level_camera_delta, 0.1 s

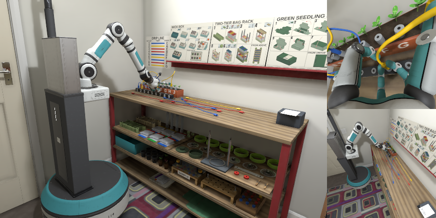R -40 325 1883, 43 53 73, -19 85 -50, 20, tips 0 -18 132, 113 -37 129, 11 14 132, -12 14 132, -113 -36 129. Base. Camera 1173, 1 27 96, 100 -2 0

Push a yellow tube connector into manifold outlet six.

R497503494495500501497t500499500i500500500m481498490r519500491l500500500 B500500500
